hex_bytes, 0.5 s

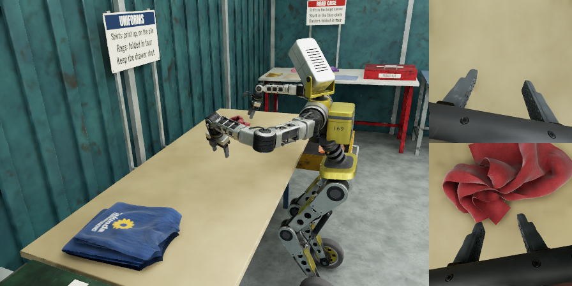R 214 731 2314, -33 94 11, -12 -16 98, 51. L -4 670 1551, 12 91 39, 73 19 -66, 70. Base. Camera 1620, -2 37 93, 100 5 0

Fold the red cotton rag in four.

7FA7DA8328A77623E09048008008008008008005DB800800800
